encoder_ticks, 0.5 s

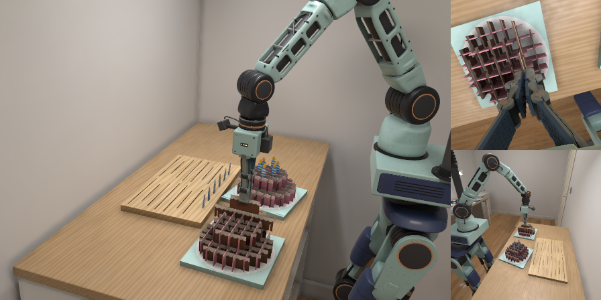R joints -30 32 11 104 -9 44 51, 410 304 149, 1 -1 -100, -8 -100 1, 1. Torso joints 433. Base. Camera 212 1281 669, 24 -90 -37, -96 -28 6
1705,2413,2175,3234,1943,2554,2629,1,433,0,0,2048

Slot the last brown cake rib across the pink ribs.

1701,2428,2171,3238,1940,2535,2632,0,433,0,0,2048
